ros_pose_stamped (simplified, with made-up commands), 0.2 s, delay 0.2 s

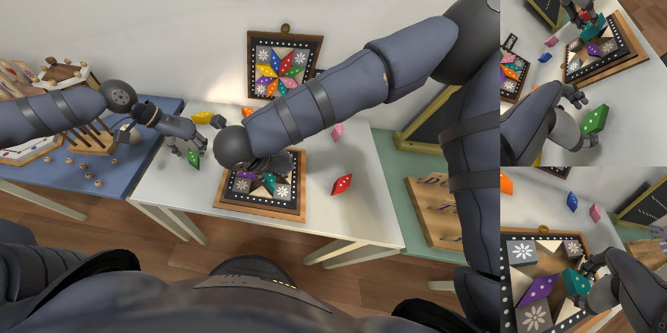R 385 -5 77, 0 0 -100, 69 -73 0, 30, tips 14 24 124, 23 68 126, 6 69 125, -10 42 56, -22 41 51. L 442 250 58, 1 0 -100, -25 97 0, 53, tips 15 -12 125, 24 -81 125, 6 -80 125, -10 -40 66, -21 -39 59. Base. Camera 121 11 492, 56 8 -83, 14 -99 0
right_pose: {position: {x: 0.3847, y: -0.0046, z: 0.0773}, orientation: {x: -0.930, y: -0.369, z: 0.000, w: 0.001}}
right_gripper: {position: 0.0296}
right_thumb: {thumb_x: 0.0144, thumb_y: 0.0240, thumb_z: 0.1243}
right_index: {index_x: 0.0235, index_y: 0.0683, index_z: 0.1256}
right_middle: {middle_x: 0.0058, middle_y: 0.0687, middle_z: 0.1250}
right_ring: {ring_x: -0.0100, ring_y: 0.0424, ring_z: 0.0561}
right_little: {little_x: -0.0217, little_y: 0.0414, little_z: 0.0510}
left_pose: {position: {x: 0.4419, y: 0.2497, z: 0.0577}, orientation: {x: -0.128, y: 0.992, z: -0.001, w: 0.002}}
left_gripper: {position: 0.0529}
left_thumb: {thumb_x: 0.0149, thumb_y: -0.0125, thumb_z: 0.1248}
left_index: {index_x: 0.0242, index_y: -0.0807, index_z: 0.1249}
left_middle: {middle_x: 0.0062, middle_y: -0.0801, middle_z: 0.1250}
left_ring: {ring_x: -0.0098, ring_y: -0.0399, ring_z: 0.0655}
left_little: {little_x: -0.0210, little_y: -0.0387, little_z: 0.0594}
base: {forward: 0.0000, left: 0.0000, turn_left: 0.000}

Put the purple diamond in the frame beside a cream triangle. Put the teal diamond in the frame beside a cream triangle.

right_pose: {position: {x: 0.3846, y: -0.0048, z: 0.0776}, orientation: {x: -0.929, y: -0.369, z: 0.000, w: 0.001}}
right_gripper: {position: 0.0151}
right_thumb: {thumb_x: 0.0152, thumb_y: 0.0369, thumb_z: 0.1213}
right_index: {index_x: 0.0228, index_y: 0.0610, index_z: 0.1234}
right_middle: {middle_x: 0.0060, middle_y: 0.0629, middle_z: 0.1232}
right_ring: {ring_x: -0.0106, ring_y: 0.0419, ring_z: 0.0565}
right_little: {little_x: -0.0211, little_y: 0.0409, little_z: 0.0513}
left_pose: {position: {x: 0.4422, y: 0.2489, z: 0.0545}, orientation: {x: -0.127, y: 0.992, z: -0.001, w: 0.003}}
left_gripper: {position: 0.0532}
left_thumb: {thumb_x: 0.0150, thumb_y: -0.0124, thumb_z: 0.1248}
left_index: {index_x: 0.0241, index_y: -0.0812, index_z: 0.1257}
left_ring: {ring_x: -0.0099, ring_y: -0.0399, ring_z: 0.0651}
left_little: {little_x: -0.0210, little_y: -0.0389, little_z: 0.0586}
